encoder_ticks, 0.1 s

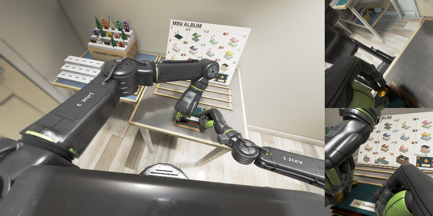R joints 28 70 -78 136 -39 -43 138, 378 -135 63, 38 65 -66, 91 -17 37, 0, tips 21 44 80, 17 50 125, 6 44 74, -10 40 66, -22 39 60. L joints 82 -10 -95 62 108 -112 -139, 377 -56 72, -1 -1 -100, 83 -56 0, 16, tips 15 -31 124, 23 -63 125, 6 -62 125, -10 -43 56, -22 -42 51. Torso joints 392. Base. Head 5 57. Camera 91 3 548, 55 5 -83, 9 -100 0
2369,2841,1166,3590,1600,1562,3621,0,21,44,80,17,50,125,6,44,74,-10,40,66,-22,39,60,2980,1939,969,2748,3281,774,464,16,15,-31,124,23,-63,125,6,-62,125,-10,-43,56,-22,-42,51,392,0,0,2048,2104,2692

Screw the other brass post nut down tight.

2369,2840,1164,3587,1603,1563,3619,0,21,44,80,16,54,125,6,44,74,-10,40,66,-22,39,60,2979,1939,970,2748,3281,775,465,27,16,-24,124,23,-69,125,6,-68,124,-10,-43,57,-22,-41,53,392,0,0,2048,2104,2692
